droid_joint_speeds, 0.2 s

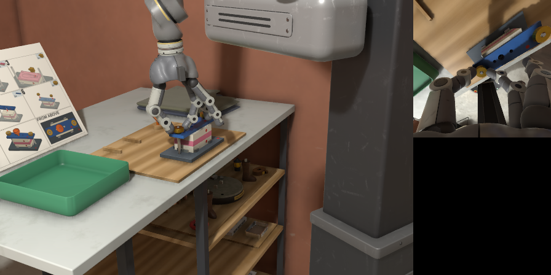R joints -18 53 -15 116 32 18 69, 509 20 100, -1 -6 -100, -16 -98 6, 20, tips 0 -24 175, 30 94 177, 0 19 178, -30 97 176. Torso joints 959. Base. Camera -502 586 470, 79 -51 -33, -55 -84 -3

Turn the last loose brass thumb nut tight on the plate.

[0.00, 0.00, 0.00, 0.00, 0.00, 0.00, 0.00, 0.96, 0.000, -0.086, 0.034, 0.000, 0.000, 0.000, 0.000, 0.133, 0.065, 0.000, 0.000, 0.000, 0.000, 0.000, 0.000, 0.00]
